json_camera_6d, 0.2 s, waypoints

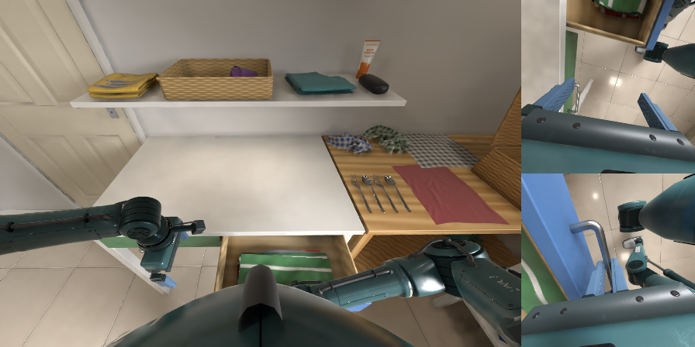R 81 417 512, 0 73 68, 1 68 -73, 12. L -219 225 490, 0 69 72, 2 72 -69, 110. Base. Head 0 43. Camera 1403, 0 -73 -68
{"right": {"position": [0.081, 0.417, 0.512], "rotation": [1.000, -0.011, 0.007, 0.013, 0.680, -0.733], "gripper": 0.012}, "left": {"position": [-0.219, 0.225, 0.490], "rotation": [1.000, -0.014, 0.017, 0.022, 0.722, -0.692], "gripper": 0.110}, "base": [0.000, 0.000, 0.000], "head": [0.000, 0.750]}

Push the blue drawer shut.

{"right": {"position": [0.081, 0.405, 0.524], "rotation": [1.000, -0.011, -0.005, 0.004, 0.698, -0.716], "gripper": 0.009}, "left": {"position": [-0.219, 0.225, 0.491], "rotation": [1.000, -0.014, 0.017, 0.022, 0.721, -0.692], "gripper": 0.110}, "base": [0.000, 0.000, 0.000], "head": [0.002, 0.748]}
